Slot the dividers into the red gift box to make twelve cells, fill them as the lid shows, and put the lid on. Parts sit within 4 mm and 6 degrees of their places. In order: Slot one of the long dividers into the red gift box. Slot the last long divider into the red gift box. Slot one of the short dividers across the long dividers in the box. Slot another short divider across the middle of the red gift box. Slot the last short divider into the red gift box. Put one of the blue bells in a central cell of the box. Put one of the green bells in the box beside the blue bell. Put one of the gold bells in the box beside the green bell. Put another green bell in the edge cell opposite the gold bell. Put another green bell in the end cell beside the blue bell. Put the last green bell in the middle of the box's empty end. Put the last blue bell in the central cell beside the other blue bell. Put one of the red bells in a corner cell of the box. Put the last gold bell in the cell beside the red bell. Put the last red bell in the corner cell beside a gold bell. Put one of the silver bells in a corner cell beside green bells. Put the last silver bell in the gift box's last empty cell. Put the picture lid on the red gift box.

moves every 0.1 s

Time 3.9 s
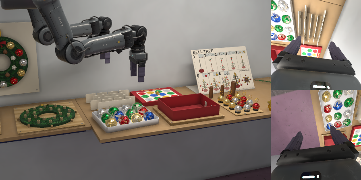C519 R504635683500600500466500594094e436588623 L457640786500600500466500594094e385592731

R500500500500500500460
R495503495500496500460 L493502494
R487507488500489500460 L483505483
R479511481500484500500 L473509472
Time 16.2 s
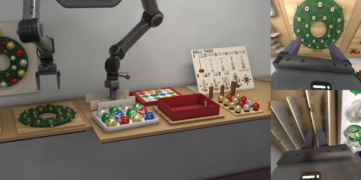C519 R469695769500600500535500406012e525576788 L386664731500600500402500482094e391573649

hold
hold
hold
R500484500
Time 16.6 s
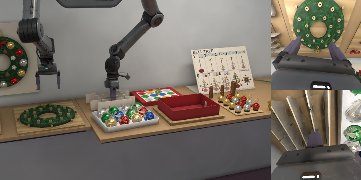C519 R469694769500600500535500406002e525576788 L386664731500600500402500482094e391573649

R500467500
R502457500e516483511
R505454499e517481511
R513462497
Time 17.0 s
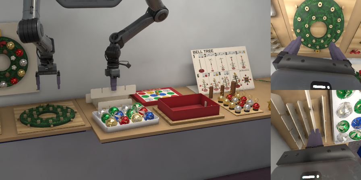C519 R470676769500600500535500406002e532569792 L386664732500600500402500482094e391573649

R525474494
R539488489
R549498487
R552502485e544478483
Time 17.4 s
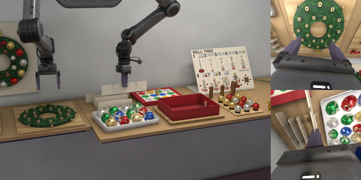C519 R489671764500600500535500406002e548561789 L386664731500600500402500482094e391573649

R553502485e541476481
R552502486e542478472
R553503485e542479464
R553503485e539479460
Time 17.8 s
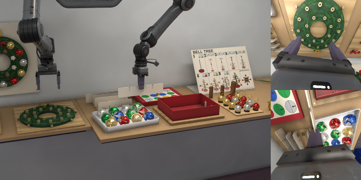C519 R512673757500600500535500406002e567552777 L386664731500600500402500482094e391573649

R553503486
R553503485
R552502485e521478471
R553502486
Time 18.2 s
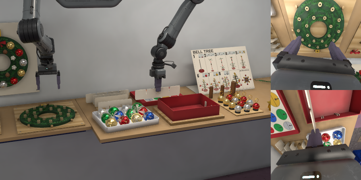C519 R535674751500600500535500406002e579542763 L386664731500600500402500482094e391573649

R554503485
R552503486
R552502485
R553502485
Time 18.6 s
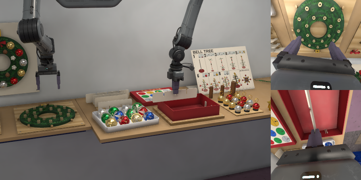C519 R559675745500600500535500406002e584534756 L386664731500600500402500482094e391573649

R552502486
R544502488
R535502490
R520501494500499500500
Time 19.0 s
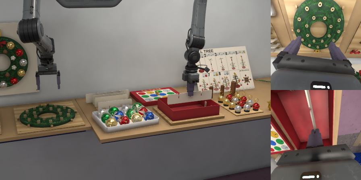C519 R577676740500600500535500406002e585531752 L386664731500600500402500482094e391573649

hold
R500500500
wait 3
R499501501
hold
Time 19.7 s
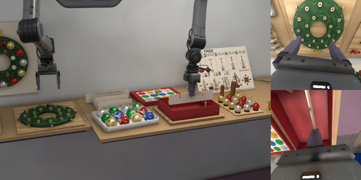C519 R577676740500600500536500407002e585532752 L386664731500600500402500482094e391573649

hold
hold
R500502501500501500500
R499505501
R499511500
